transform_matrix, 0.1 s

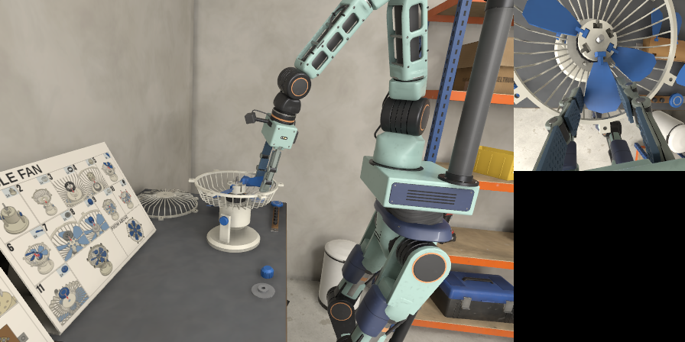R 416 85 195, 22 -17 -96, 34 -91 24, 50. Base. Camera 369 941 449, 7 -96 -26, -99 -10 7
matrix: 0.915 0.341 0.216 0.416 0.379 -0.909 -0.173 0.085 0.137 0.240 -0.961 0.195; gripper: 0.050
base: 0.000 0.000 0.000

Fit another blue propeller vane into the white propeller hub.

matrix: 0.915 0.341 0.216 0.416 0.380 -0.909 -0.173 0.085 0.137 0.240 -0.961 0.191; gripper: 0.040
